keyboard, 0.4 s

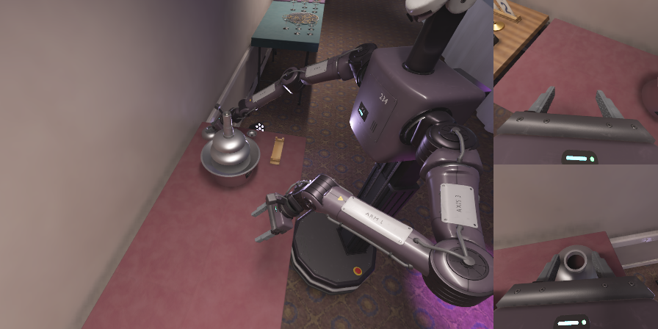R -229 930 1114, -74 62 27, 35 0 94, 62. L 23 727 375, -67 74 -7, -11 0 99, 80. Base. Camera 984, -1 75 66, 100 2 0

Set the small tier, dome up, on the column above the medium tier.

R> d1 r1 l1 x40
